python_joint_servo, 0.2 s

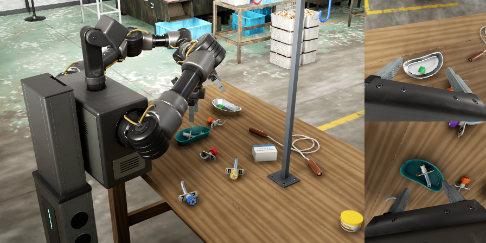R joints 119 -13 -117 78 -61 36 53, 509 66 921, -2 2 -100, 76 65 -1, 82. L joints 104 22 -111 57 -47 15 102, 788 203 936, 49 -32 -81, -55 -83 0, 110. Torso joints 615. Base. Camera -577 -1256 1749, 55 71 -45, 78 -62 -2
right.servo_j([2.077, -0.219, -2.039, 1.368, -1.066, 0.620, 0.923])
right.gripper.move(0.082)
left.servo_j([1.812, 0.388, -1.934, 0.999, -0.815, 0.266, 1.772])
left.gripper.move(0.110)
torso.move(0.615)
base.move(0.000, 0.000, 0.000)

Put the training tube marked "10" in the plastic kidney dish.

right.servo_j([2.089, -0.218, -2.034, 1.365, -1.073, 0.633, 0.918])
right.gripper.move(0.110)
